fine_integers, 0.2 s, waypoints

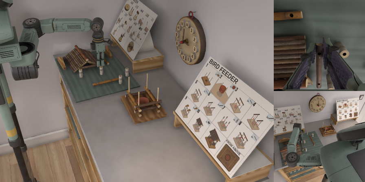R 656 231 59, 0 0 -100, 2 -100 0, 14. Base. Camera 233 -1358 982, 32 76 -57, 92 -38 1
65615,23088,5900,-31411,-372,6,1446,0,0,0

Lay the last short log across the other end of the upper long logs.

66209,21650,10800,-31419,-365,44,860,-1,4,-1
